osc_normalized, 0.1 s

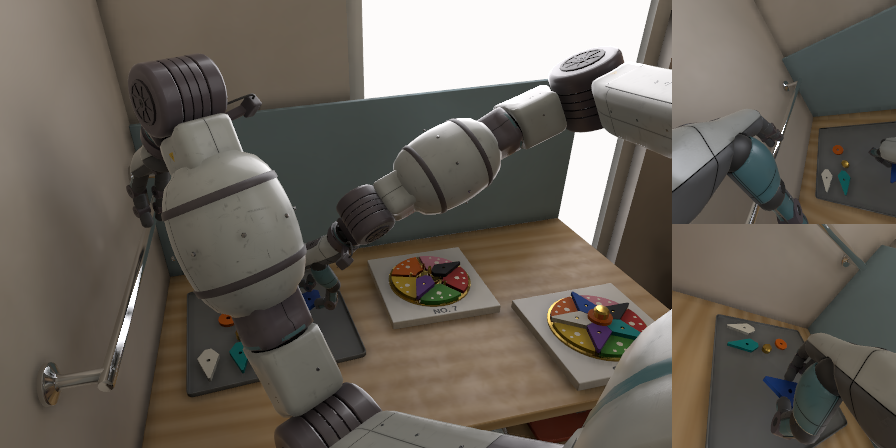R 703 -152 78, 3 1 -100, 94 33 3, 16, tips 24 32 134, 26 82 136, 9 54 87. L 723 70 360, 0 0 -100, -100 0 0, 119, tips 21 14 152, 30 -130 154, 6 -130 154. Base. Camera 104 377 723, 60 -63 -50, -74 -67 -5

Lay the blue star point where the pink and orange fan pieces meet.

[-0.023, -0.094, 0.001, 0.004, 0.001, -0.196, 0.77, 0.000, 0.000, 0.000, 0.000, 0.000, 0.000, 0.000, 0.000, 0.000, 0.000, 0.000, 0.000, 0.000, 0.000, 0.000, -1.00, 0.000, 0.000, 0.000, 0.000, 0.000, 0.000, 0.000, 0.000, 0.000, 0.000, 0.000, 0.000]
